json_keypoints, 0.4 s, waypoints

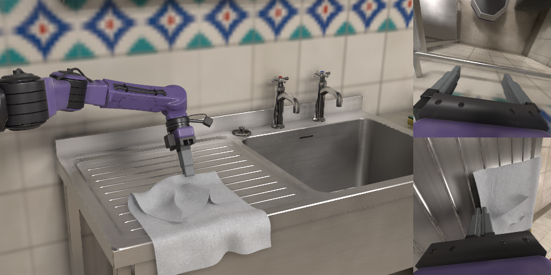R 296 -702 35, -50 0 -87, -87 0 50, 2. L 552 -6 351, 0 0 -100, 0 100 0, 94. Camera -1068 -110 683, 85 -40 -34, -43 -90 0
{"right": {"points": [355.1, -701.5, 139.1, 305.3, -702.1, 29.3, 285.8, -702.0, 40.4]}, "left": {"points": [552.4, -5.6, 470.6, 552.5, 51.4, 350.7, 552.4, -62.6, 350.6]}}

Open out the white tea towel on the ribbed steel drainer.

{"right": {"points": [380.5, -701.9, 145.1, 348.3, -702.0, 28.8, 324.7, -701.9, 38.1]}, "left": {"points": [552.6, -5.6, 470.6, 552.6, 51.4, 350.6, 552.6, -62.6, 350.6]}}
